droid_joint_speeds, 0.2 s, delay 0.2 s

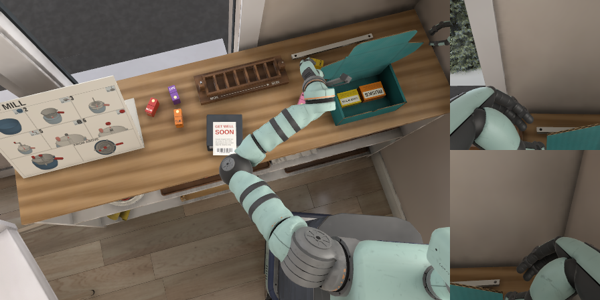R joints 70 31 -24 39 90 -60 35, 737 -183 209, 7 66 -75, 100 -10 0, 26, tips 13 20 104, 18 59 105, 3 58 105. L joints 47 44 -33 107 48 -93 136, 602 179 206, 45 -47 -76, -72 -69 0, 26, tips 13 -20 105, 18 -58 105, 3 -59 106. Torso joints 273. Base. Camera 87 424 1172, 24 2 -97, 7 -100 0

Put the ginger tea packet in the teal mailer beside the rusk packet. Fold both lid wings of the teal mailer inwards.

[0.00, 0.00, 0.00, -0.01, 0.00, 0.00, -0.01, 0.67, 0.000, 0.000, 0.000, 0.000, 0.000, 0.000, 0.000, 0.000, 0.000, 0.00, 0.00, 0.00, -0.01, -0.01, 0.01, -0.01, 0.68, 0.000, 0.000, 0.000, 0.000, 0.000, 0.000, 0.000, 0.000, 0.000, 0.000, 0.000, 0.000, 0.00]
